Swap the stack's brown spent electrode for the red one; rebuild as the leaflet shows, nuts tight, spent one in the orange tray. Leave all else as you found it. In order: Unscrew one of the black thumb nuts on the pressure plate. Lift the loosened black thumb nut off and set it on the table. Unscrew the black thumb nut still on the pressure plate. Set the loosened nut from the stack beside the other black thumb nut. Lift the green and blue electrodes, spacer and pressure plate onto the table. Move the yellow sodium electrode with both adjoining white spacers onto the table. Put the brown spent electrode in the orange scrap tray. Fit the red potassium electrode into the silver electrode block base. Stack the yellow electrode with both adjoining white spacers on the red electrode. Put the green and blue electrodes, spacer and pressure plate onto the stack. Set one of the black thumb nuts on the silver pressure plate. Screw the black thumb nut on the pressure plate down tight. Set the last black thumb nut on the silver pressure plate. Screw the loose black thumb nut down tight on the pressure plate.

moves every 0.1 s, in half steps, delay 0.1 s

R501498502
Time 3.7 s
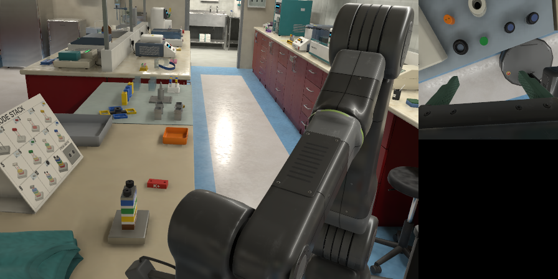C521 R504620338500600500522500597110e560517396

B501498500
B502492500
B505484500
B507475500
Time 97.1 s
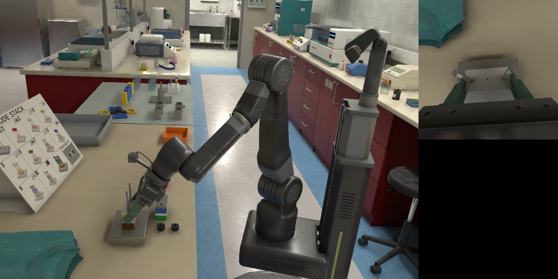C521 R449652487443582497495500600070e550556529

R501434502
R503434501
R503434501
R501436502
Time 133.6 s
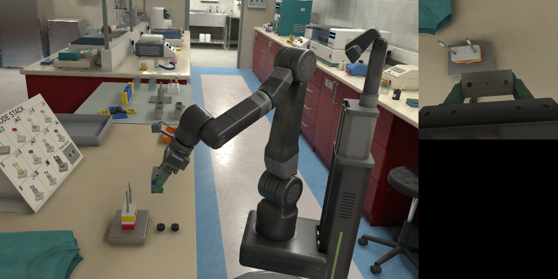C521 R463634498450586498495500600070e566552543

R425442440
R428466452
R451498471
R478518490
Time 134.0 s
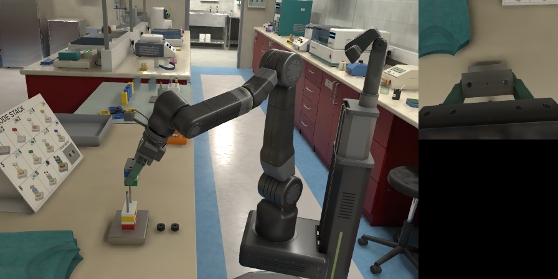C521 R448627487450587498495500600070e555554534

R496516500
hold
hold
hold
R503498501
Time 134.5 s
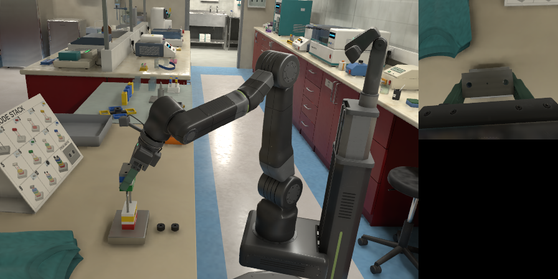C521 R447629487450586497495500600070e554554533

R503500501
R503502501
R503504501
R503506501
R503508501
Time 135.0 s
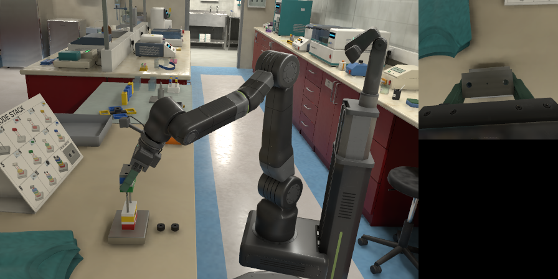C521 R448630487450586497495500600070e554554533

R503508501
R501508502
R501510502
R502510504
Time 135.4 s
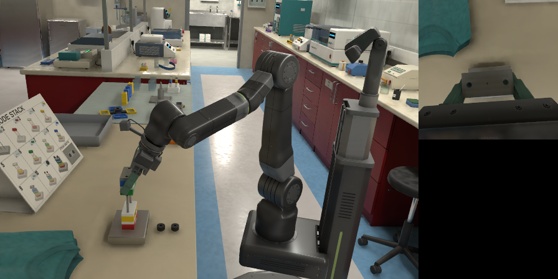C521 R448633487450586497495500600070e553554532

R503508501
R501508502
R501508502
R501508502
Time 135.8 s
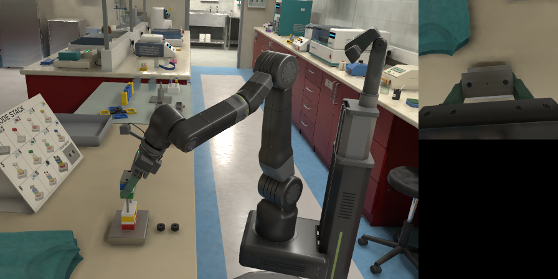C521 R448635487450586497495500600070e552555532

R503508501
R503510501
R503508501
R501508502
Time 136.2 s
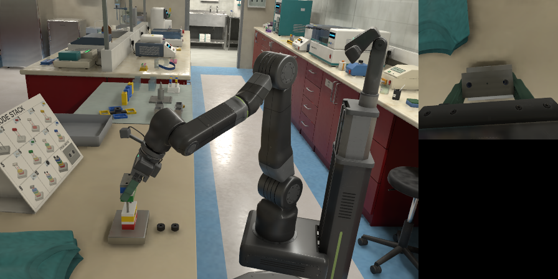C521 R448638487450586497495500600070e552555531

R501508502
R502508504
R503508503
R503508501
